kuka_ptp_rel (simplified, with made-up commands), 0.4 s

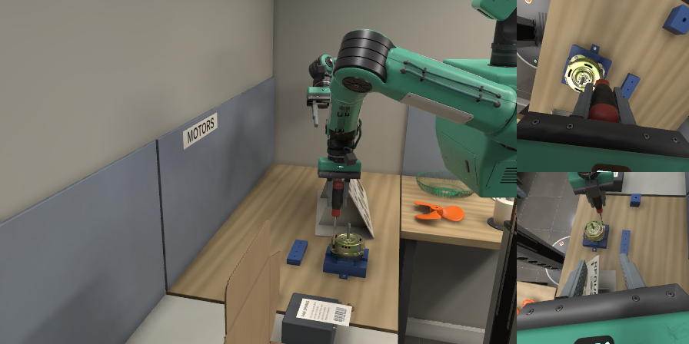R joints 84 86 -78 121 -51 72 -59, 434 -315 1214, 0 67 -74, 100 0 0, 50. L joints 111 1 -121 109 -78 60 5, 432 -54 1051, 2 7 -100, 100 -6 1, 29. Torso joints 769. Base. Camera 660 1187 1563, -1 -95 -32, -100 1 0

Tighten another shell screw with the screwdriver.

R: PTP_REL {A1 -0.05, A2 -0.03, A3 -0.04, A4 -0.02, A5 -0.04, A6 -0.06, A7 -0.03}
L: PTP_REL {A1 -2.15, A2 2.24, A3 2.05, A4 2.19, A5 -6.63, A6 0.67, A7 -47.44}
L: GRIP(0.4)
